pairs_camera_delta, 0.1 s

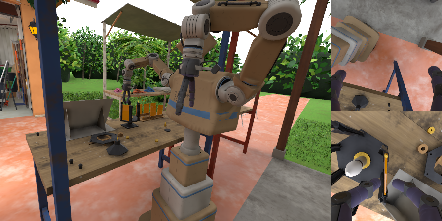R -330 -74 1319, -9 97 21, -25 18 -95, 17, tips 0 -17 146, 0 16 147. L 66 -13 514, -9 97 24, -40 19 -90, 126, tips 0 75 146, 0 -74 147. Base. Camera 515, 9 -97 -24

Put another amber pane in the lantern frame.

R: position x=+6 y=-34 z=+2 rotation rx=+0.2 ry=-2.7 rz=-0.8 grip=+1 thumb thumb_x=+0 thumb_y=+0 thumb_z=-1 index index_x=+0 index_y=+0 index_z=+0 | L: position x=+0 y=+0 z=+0 thumb thumb_x=+0 thumb_y=+0 thumb_z=+0 | base forward=+0 left=+0 turn_left=+0.0
